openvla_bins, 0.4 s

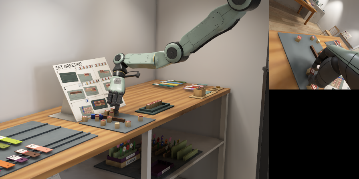R -91 100 2135, -15 97 20, -7 19 -98, 14, tips 19 33 149, 21 80 150, 8 53 89, -13 48 80. Base. Camera 1419, 1 -98 -20

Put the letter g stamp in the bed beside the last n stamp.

128 130 129 128 128 128 11 128 132 128 128 123 128 128 128 128 128 128 128 128 128 128
